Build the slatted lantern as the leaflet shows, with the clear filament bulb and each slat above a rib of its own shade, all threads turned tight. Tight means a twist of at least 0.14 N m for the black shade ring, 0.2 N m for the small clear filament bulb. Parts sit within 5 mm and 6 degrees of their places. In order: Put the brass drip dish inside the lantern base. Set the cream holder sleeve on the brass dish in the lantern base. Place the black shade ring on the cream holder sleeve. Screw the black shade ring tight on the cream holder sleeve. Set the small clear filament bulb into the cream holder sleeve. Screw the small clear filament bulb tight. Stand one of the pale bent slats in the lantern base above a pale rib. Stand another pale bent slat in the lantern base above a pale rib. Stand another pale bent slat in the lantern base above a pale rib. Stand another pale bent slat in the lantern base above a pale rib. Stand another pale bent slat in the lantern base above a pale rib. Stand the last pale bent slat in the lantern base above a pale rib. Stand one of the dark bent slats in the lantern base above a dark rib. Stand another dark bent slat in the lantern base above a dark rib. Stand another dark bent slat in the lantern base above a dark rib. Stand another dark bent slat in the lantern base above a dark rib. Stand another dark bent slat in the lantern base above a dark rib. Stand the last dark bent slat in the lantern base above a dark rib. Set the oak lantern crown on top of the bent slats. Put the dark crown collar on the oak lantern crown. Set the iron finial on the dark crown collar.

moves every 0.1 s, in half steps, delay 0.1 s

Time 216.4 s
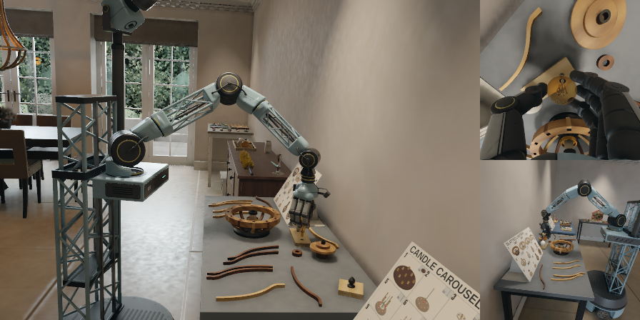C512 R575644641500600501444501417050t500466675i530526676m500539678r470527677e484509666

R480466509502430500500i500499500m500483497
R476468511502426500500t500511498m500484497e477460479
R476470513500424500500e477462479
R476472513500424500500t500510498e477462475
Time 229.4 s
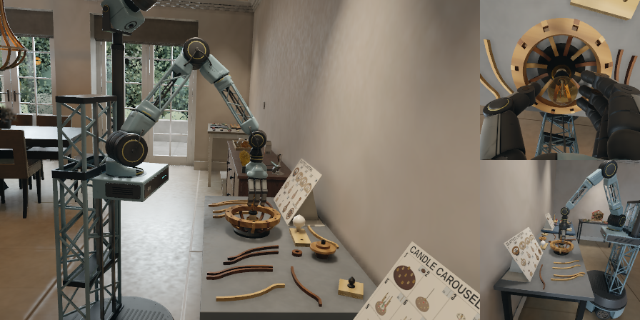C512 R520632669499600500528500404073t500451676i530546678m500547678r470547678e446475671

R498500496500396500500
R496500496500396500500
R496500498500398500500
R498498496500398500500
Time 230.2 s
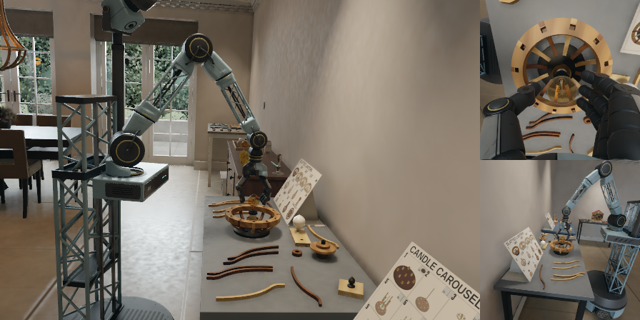C512 R519632667500600499597501523073t500451676i530546678m500547678r470547678e450471653

R502500496500396500500
R502500496500398500500
R504500496500398500500
R502500498500396502500
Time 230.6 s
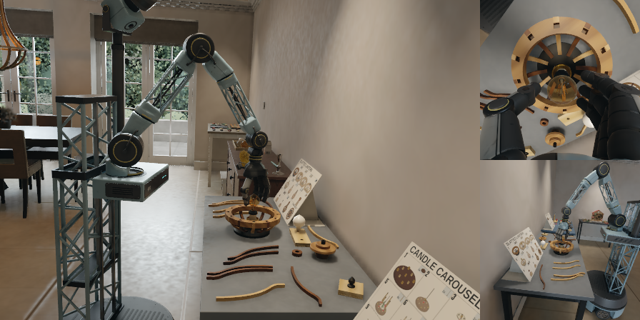C512 R519632666500600499562501578073t500451676i530546678m500547678r470547678e453471643

R504500498500396502500
R504500498500396500500
R504500500502396500500e513506458
R504500500502396500500
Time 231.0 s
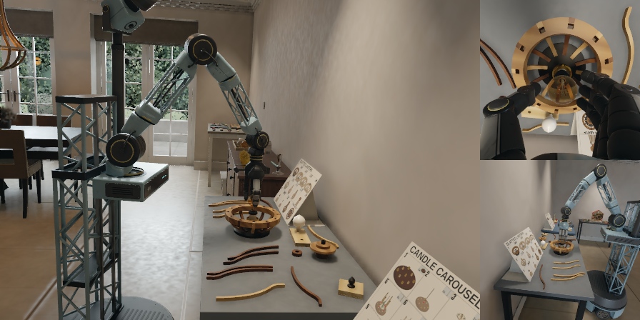C512 R520632666501600499481501598073t500451676i530546678m500547678r470547678e456472634

R504500502500398500500
R504500502500398500500
R502500502500396500500
R504500502502396500500
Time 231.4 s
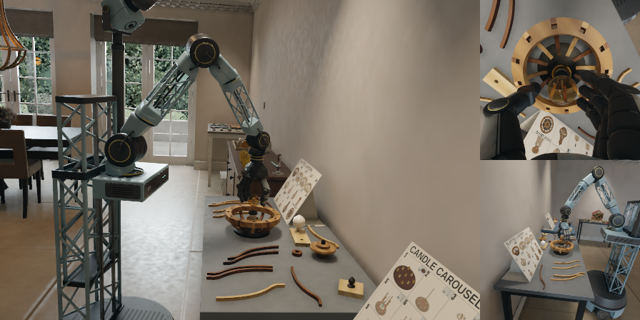C512 R521632666500600499419501558073t500451676i530546678m500547678r470547678e459474624

R502500504502402500500
R502500504500410500500
R500500504500428500500
R500500502500450500500
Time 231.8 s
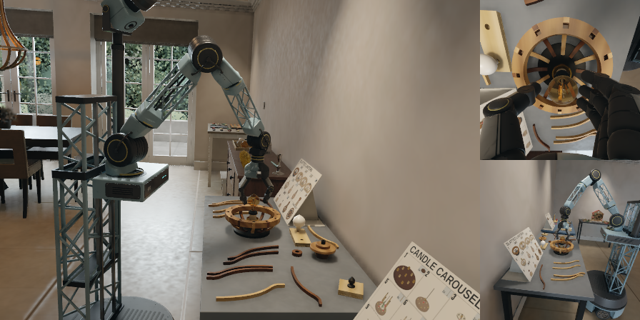C512 R521632667500600500400500492073t500451676i530546678m500547678r470547678e463478614

R500500500500474500500
hold
hold
hold
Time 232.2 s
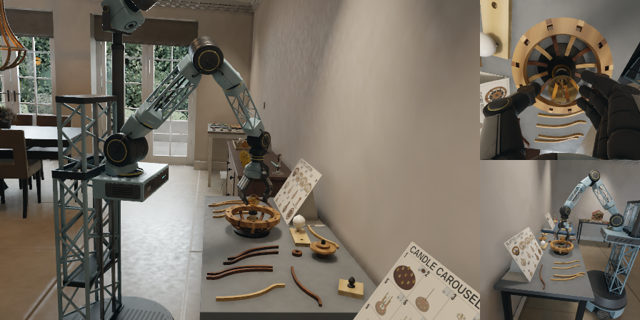C512 R521632667500600500403500476073t500451676i530546678m500547678r470547678e464480611

Rt500504500i500496500m500496500r500497500
Rt500507500i500493500m500493500r500493500
Rt500510500i500490500m500490500r500490500
Rt500512500i500489500m500489500r500488500
Rt500501500i500500499m500499500r500501500
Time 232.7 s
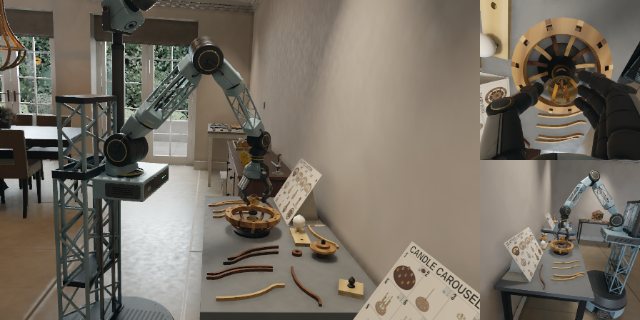C512 R521632667500600500403500476060t500458676i530539678m500541679r470539678e464480611

Rt500502499i500501500m500498499r500502500
Rt500505497i500500499m500496498r500500499
Rt500512496i500495499m500492498r500495499
Rt500511497i500494499m500491499r500494499
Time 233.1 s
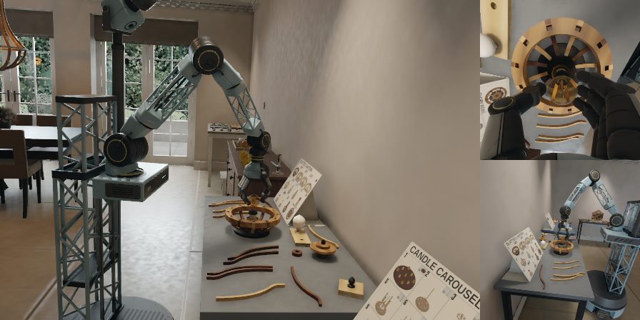C512 R521632667500600500403500476055t500463675i530537678m500541678r470538678e464480611

Rt500512498i500492499m500488499r500492499
R500500500500516500500i500493499m500486498r500493499
R500500498500544500500t500511498m500485498
R498500498500570500500t500511498i500496500m500483498r500496500
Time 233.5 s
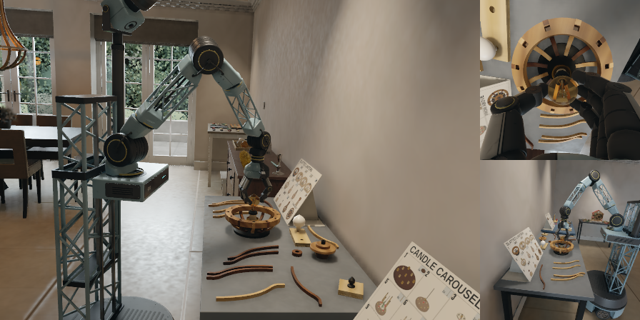C512 R521632667500600500401500484050t500468674i530529676m500541678r470530677e464479611

R498500496500590500500t500512498i500497500
R498500496500600500500t500512497i500497500m500483497r500497500
R498500496500602500500t500513497m500483497
R498502498500602500500
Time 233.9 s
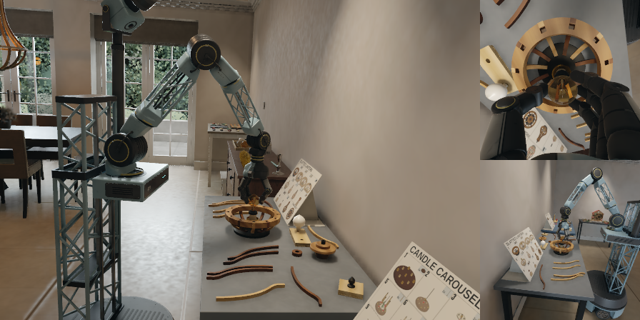C512 R521632666500600500412500548050t500468675i530526676m500541679r470529677e461476619

R496502498500602500500
R496500500500602500500t500511497i500499500
R496502500500604500500t500510497i500500501r500499500
R496502500500606500500m500484497
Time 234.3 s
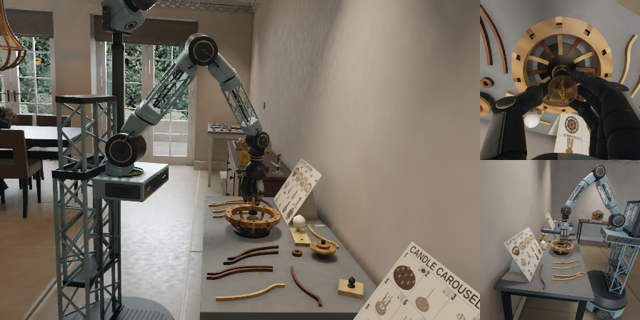C512 R520632666501600500468500595050t500468675i530526677m500541679r470528677e457473629

R496500502500606502500
R496500502500606502500t500510498
R498502502500608500500i500500499
R498502504500608500500e486498556
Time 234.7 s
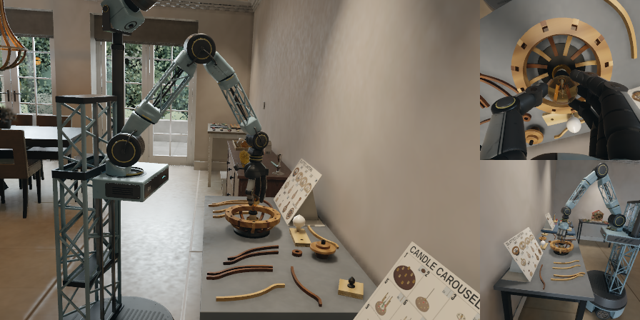C512 R519632666500600500544500590050t500467675i530526677m500541679r470528677e454471638

R498502504500606500500t500510498
R498502504500606500500m500485497
R500502504500608500500
R500502504500608500500
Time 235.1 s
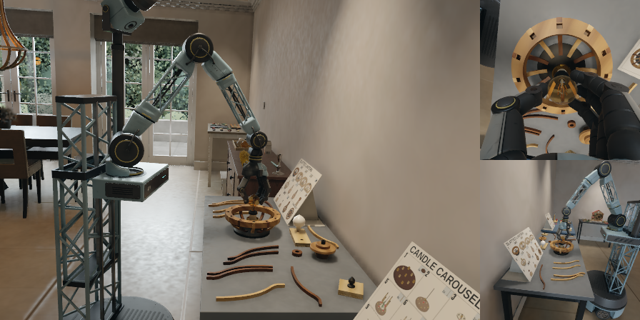C512 R519632667500600500591500541050t500467675i530526677m500541679r470528677e451471649

R502502504498606500500
R502502504498606500500
R502502504500608500500
R504502504500608498500
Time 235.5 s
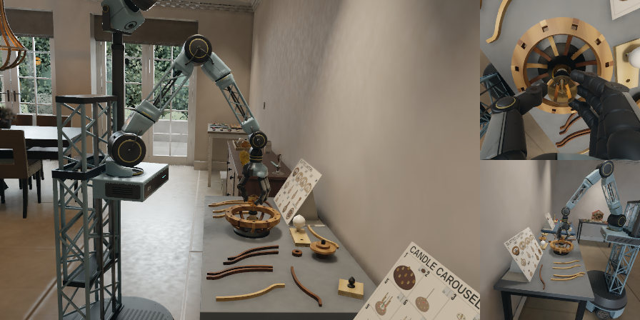C512 R519632668499600500590501456050t500467675i530526676m500540679r470528677e449472659

R504502502500608498500
R504502502500606500500
R504502502500606500500
R504502500498606500500
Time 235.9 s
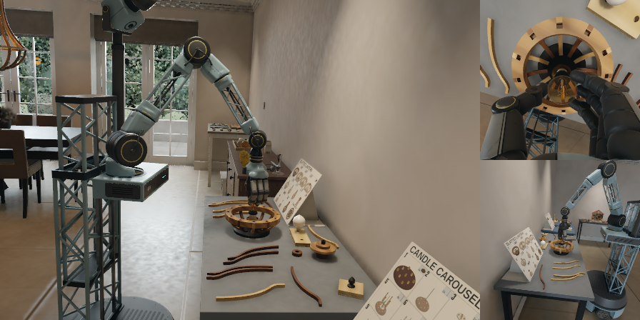C512 R520632669499600501532502405050t500467675i530526676m500540679r470528677e447474668

R504502500498608500500r500501500
R504502498498606500500
R504502498500604500500
R504502498500602500500
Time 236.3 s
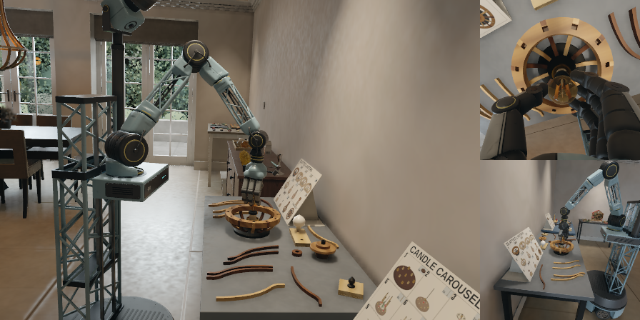C512 R520632669499600501456501410050t500467675i530526676m500541679r470529677e444477678

R502502496498602500500
R502502496498602500500
R502502496500598500500
R500502496500588500500
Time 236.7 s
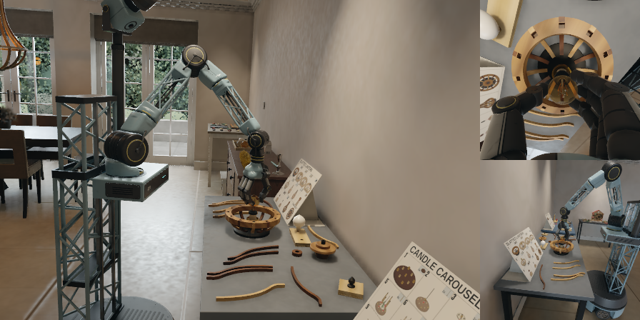C512 R521632668500600502407501464050t500468675i530527677m500541679r470529677e442482688

R500502498500570502500
R500502498498548502500
R500502498500524500500
R500500500500508500500
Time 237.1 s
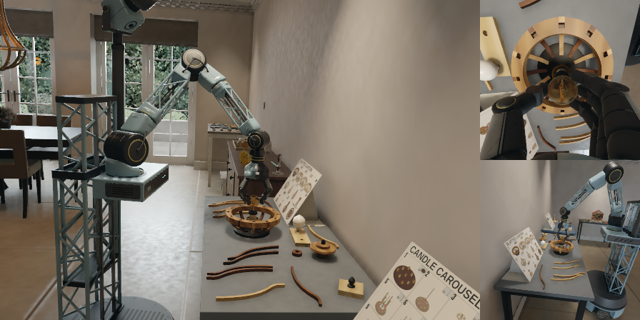C512 R521632668500600501400500509050t500468675i530527677m500541679r470529677e440486696

hold
hold
Rt500507498m500488498r500499500
R500502500t500502499m500496499
Rt500499500m500501500r500501500
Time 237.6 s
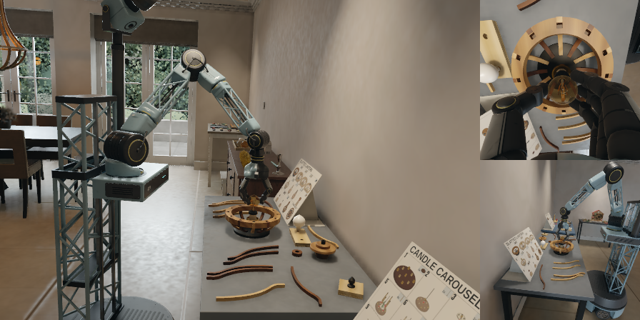C512 R521632668500600502400500510052t500467675i530527677m500542679r470529677e440486696

Ri500501500
Rt500499500i500502500m500501500r500502500
Rt500499500i500502500r500502500
Rt500497500i500504500m500503500r500504500
Rt500491500i500510500m500506499r500508500
Rt500487500i500514501m500508499r500512500
Rt500488500i500514501m500508499r500512500
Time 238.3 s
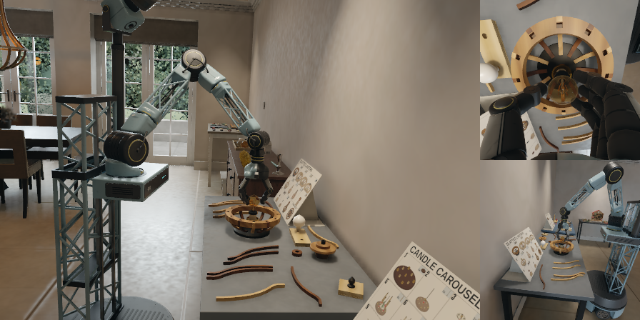C512 R521633668500600502400500510062t500462675i530534677m500547678r470536677e440486696

Ri500510501m500505500r500509501
Rm500501500
R500500500500496500500m500499500
R500500500500470500500m500498500
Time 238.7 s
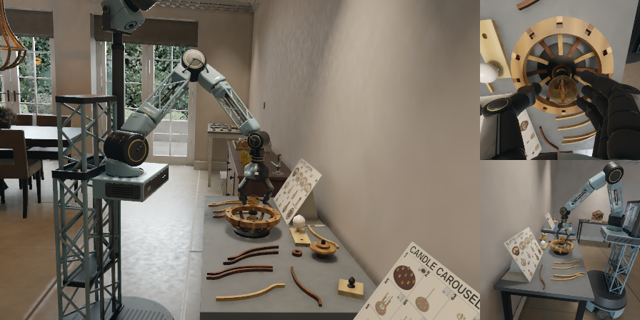C512 R521633668500600502400500510077t500452675i530546678m500553678r470546678e440486696

R500498502500440500500m500497500e505486476
R500498502500416500500m500497500
R498500504500404500500m500497500
R498500504500400500500m500497500
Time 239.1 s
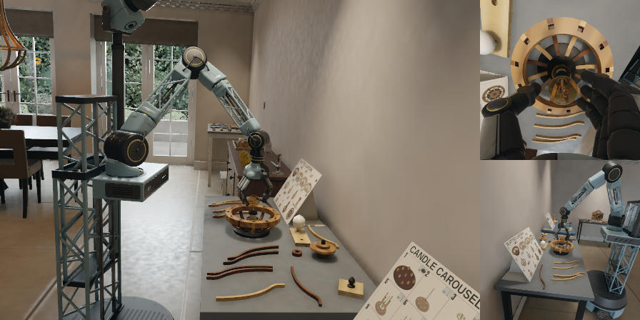C512 R521633668500600501407500463075t500452675i530546678m500550678r470546678e441484692

R498498504500398500500m500497500
R498498504502396500500
R496500502502394500500
R496500500500394500500
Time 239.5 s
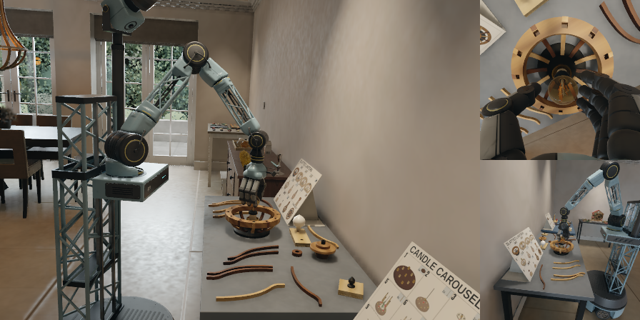C512 R521633669499600501457501410072t500452675i530546678m500547678r470546678e444478681

R494500500500396500500
R496498500500396500500e509486458
R496498498502396500500
R496500498502396500500
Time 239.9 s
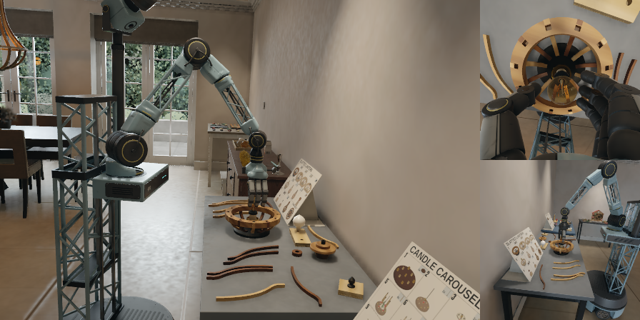C512 R520633669499600500533500405072t500452675i530546678m500547678r470546678e446475671

R496500498500396500500
R496500496500394500500
R496500498500394500500
R498500494500396500500
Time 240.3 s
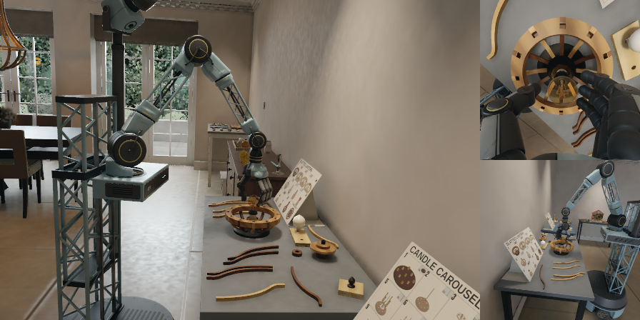C512 R519633668500600500589500455072t500452675i530546678m500547678r470546678e448473661

R498498494500396502500
R500498494500396502500
R500500496500396500500
R500502496502396500500e511498462
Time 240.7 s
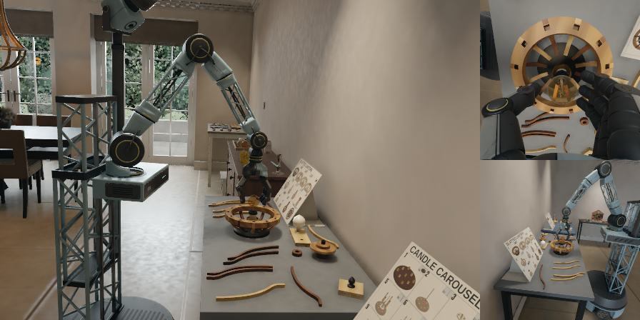C512 R519632667500600499598501520072t500452675i530546678m500547678r470546678e451471651

R502500496500396500500
R504500496500396500500
R504500496500396500500
R504500496500396500500
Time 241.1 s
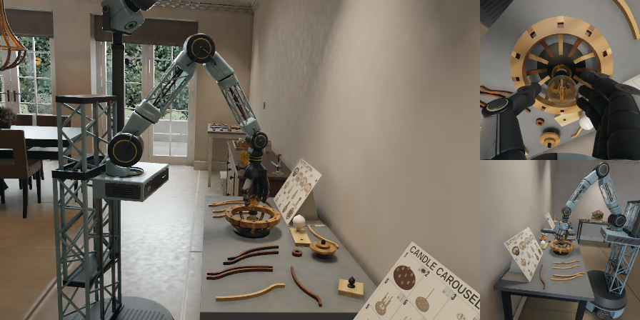C512 R519633666500600499548501588072t500452675i530546678m500547678r470546678e453471643

R504500498500394500500
R504500500500394502500
R504500500500396502500
R504500500500396500500
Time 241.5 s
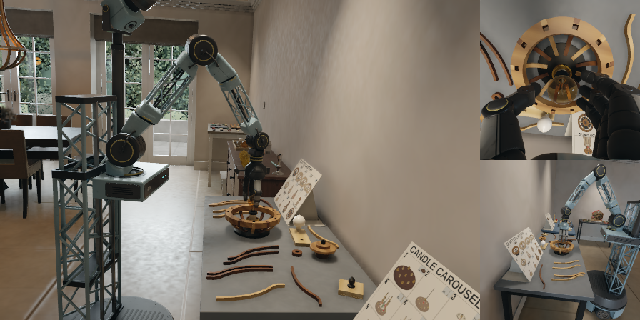C512 R520633666500600499473501596072t500452675i530546678m500547678r470546678e457473633

R504500502502396500500
R502500502502396500500
R504500502500398500500
R502500504500402500500
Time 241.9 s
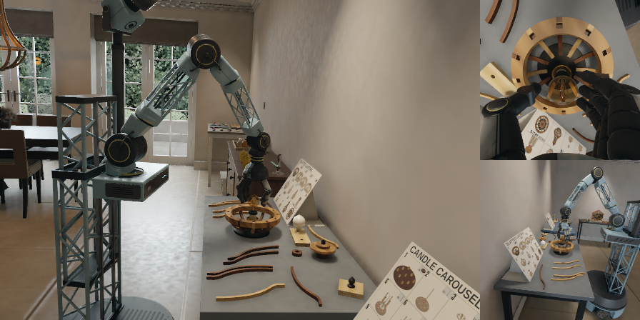C512 R521633666500600500414500551072t500452675i530546678m500547678r470546678e460475622

R502500504500416500500
R500500502502438500500e507510474
R498500502502464500500
R500500502500484500500
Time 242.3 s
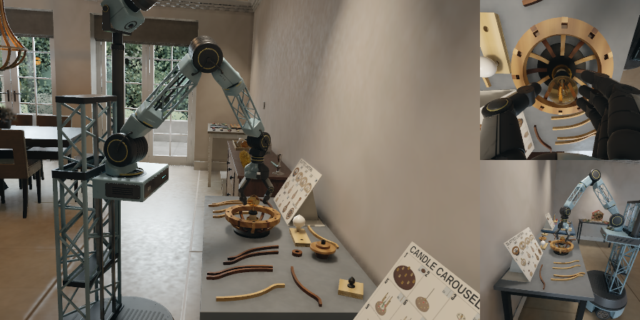C512 R521633666500600500400500498072t500452675i530546678m500547678r470546678e463478615

hold
hold
hold
Rt500503501i500497500m500497500r500496500
Rt500507501i500493500m500493500r500493500
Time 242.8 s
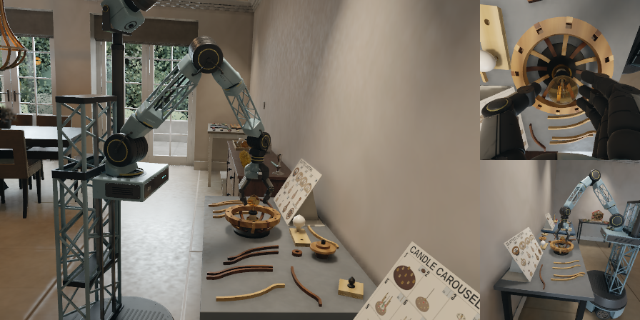C512 R521633667500600500400500495072t500452675i530546678m500547678r470546678e463479614

Rt500510500i500490500m500490500r500490500
Rt500512500i500489500m500488500r500489500
Rt500501500i500501500m500499500r500499500
Rt500505499i500500499m500497499r500499499
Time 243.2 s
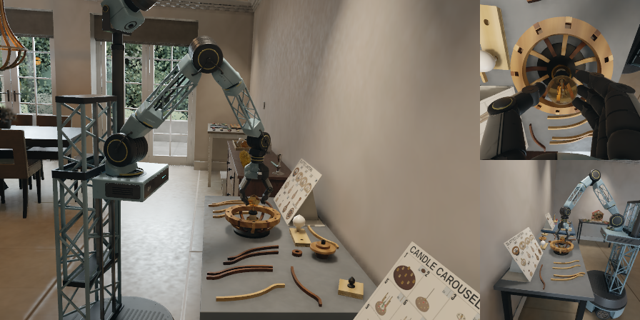C512 R521633667500600500400500495056t500462676i530536678m500541679r470536678e463478614

Rt500511497i500497499m500493498r500497498
Rt500518495i500492499m500489498r500492498
Ri500493499m500489498
Rt500517495i500490498m500482497r500490498
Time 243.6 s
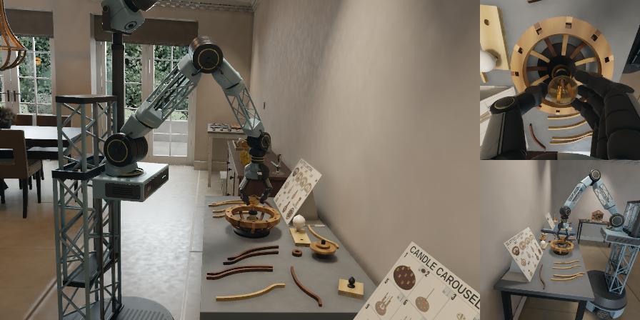C512 R521633667500600500400500495052t500467674i530533677m500542678r470532677e463479614

R498498498500516500500i500492499m500480497r500492499
R498498498500546500500t500517495i500493499
R498500496500576500500t500518495i500496500m500479497r500493499
R498500496500594500500r500494499
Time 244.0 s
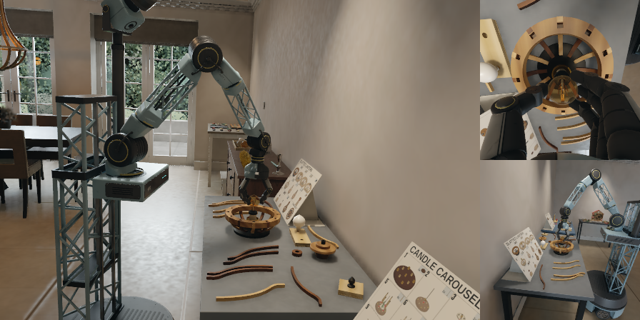C512 R521633666500600500401500517051t500468675i530526676m500542678r470528677e463478616

R496500496500602500500t500517496i500498500m500481497
R496500496500606500500t500516496r500496500
R496500498500606500500t500514496i500499500m500482497
R496500498498606500500t500514496r500497499
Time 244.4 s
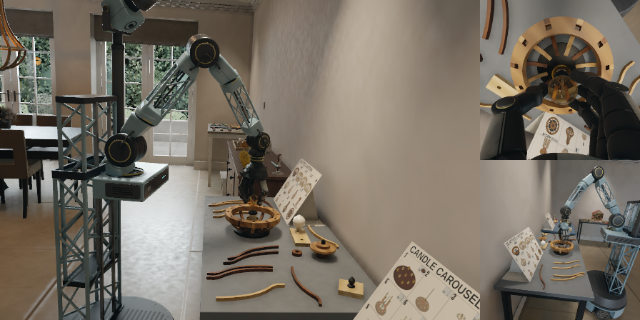C512 R521633666500600500439500579051t500468675i530526677m500542679r470528677e459474625

R496500500498606500500t500512497i500501500m500483497
R496500500500606500500r500498499
R496500500500606500500t500511497m500484497
R496500502500606500500
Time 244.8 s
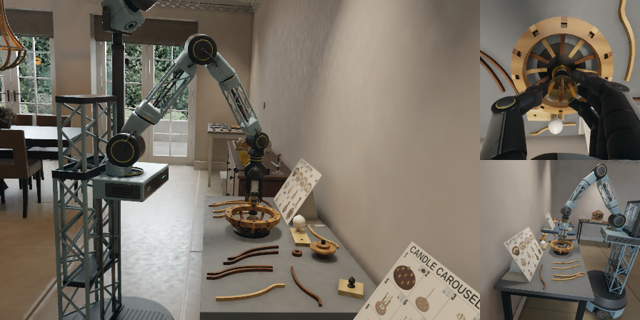C512 R520633666500600500512500599051t500467675i530527677m500541679r470528677e456472635

R496500504500606500500
R498500504500606500500
R498500504500606500500t500512497i500498500
R498500504500606500500
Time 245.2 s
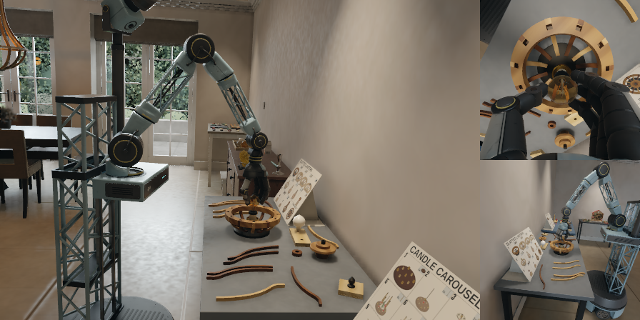C512 R519633666500600500578500562051t500467675i530527677m500541679r470528677e453471645

R500500504500606500500
R502500504500606500500
R502500504500606500500
R502502504500606500500
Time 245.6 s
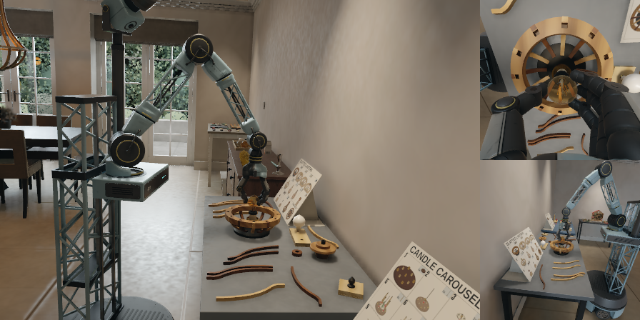C512 R519633668499600500599501489051t500467675i530526677m500541679r470528677e450472654

R502502504498606500500i500501500
R504500504498606500500t500512497
R504502504500606500500
R504502502500604500500i500499500
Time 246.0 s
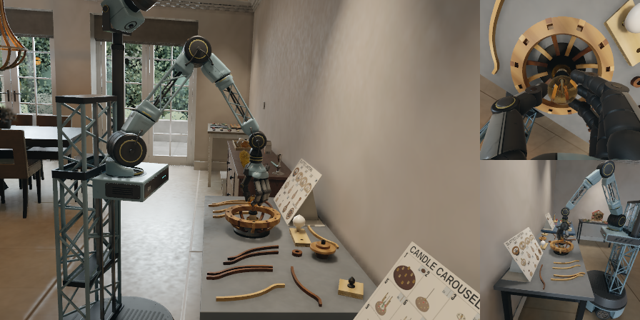C512 R519633669499600500563501423051t500467675i530527677m500541679r470528677e448473664

R506500502500604500500e488514554
R506500500498598500500
R504500500498586500500
R504500500500570500500
